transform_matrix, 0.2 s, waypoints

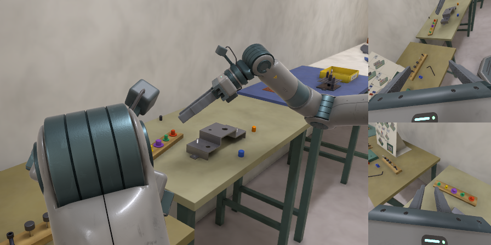R 704 0 181, 56 53 -64, 60 -79 -13, 33. L 460 464 261, 63 -47 -62, -75 -57 -33, 128. Base. Camera 103 716 544, 59 -71 -38, -76 -65 2
right matrix: 0.573 0.601 0.556 0.704 0.309 -0.788 0.533 0.000 0.759 -0.134 -0.637 0.181; gripper: 0.033
left matrix: 0.204 -0.751 0.628 0.460 -0.673 -0.573 -0.467 0.464 0.710 -0.327 -0.623 0.261; gripper: 0.128
base: 0.000 0.000 0.000

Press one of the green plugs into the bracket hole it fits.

right matrix: 0.572 0.608 0.550 0.755 0.301 -0.779 0.550 0.017 0.763 -0.149 -0.629 0.141
left matrix: 0.203 -0.751 0.628 0.461 -0.674 -0.573 -0.467 0.464 0.711 -0.329 -0.622 0.261
